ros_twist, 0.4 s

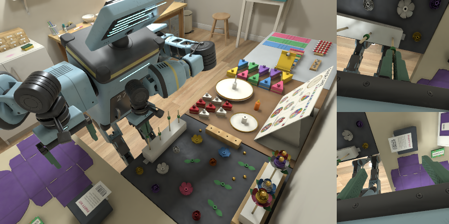R 321 -381 364, 0 0 -100, 0 -100 0, 110. L 301 -114 185, 2 0 -100, 1 -100 0, 5. Base. Camera 772 -450 819, -51 52 -68, 76 65 -7

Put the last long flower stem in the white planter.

right_twist: {linear: {x: 0.000, y: 0.000, z: 0.000}, angular: {x: 0.00, y: 0.00, z: 0.00}}
right_gripper: {position: 0.110}
left_twist: {linear: {x: 0.000, y: 0.000, z: -0.004}, angular: {x: 0.00, y: 0.00, z: 0.00}}
left_gripper: {position: 0.017}
cmd_vel: {linear: {x: 0.000, y: 0.000}, angular: {z: 0.000}}
